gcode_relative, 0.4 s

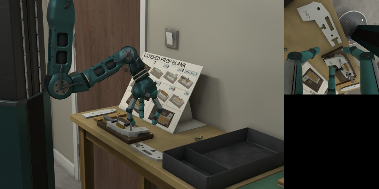R 305 127 105, -4 3 -100, -99 12 4, 71, tips 0 -44 152, 38 22 152, -38 22 152. Base. Camera 699 -1247 607, -27 92 -27, 96 28 1

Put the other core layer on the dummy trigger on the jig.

G91 G1 X49.6 Y-41.4 Z-35.6 A-1.2 B-1.4 C1.0 S71.2
